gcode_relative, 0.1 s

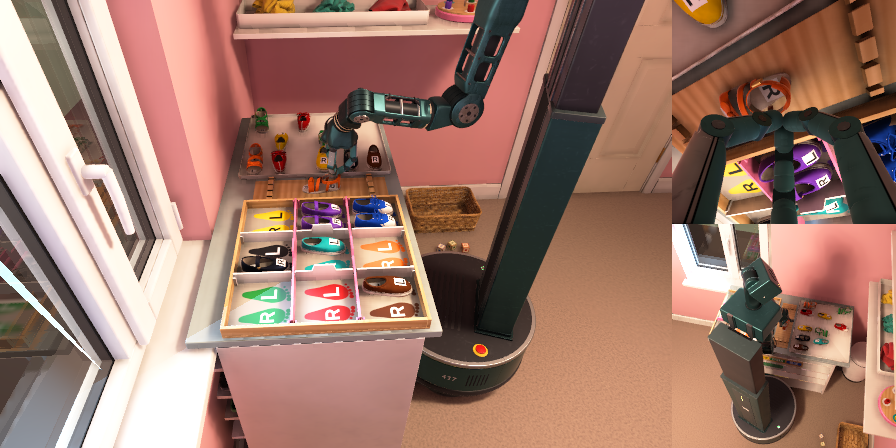R 436 102 83, 8 -2 -100, -79 60 -7, 1, tips 0 -10 149, 7 4 148, -7 4 149. Base. Camera 145 1092 758, 22 -73 -65, -96 -28 -1

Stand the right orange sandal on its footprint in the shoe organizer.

G91 G1 X2.4 Y2.6 Z0.2 A-2.6 B3.6 C-5.7 S2.1
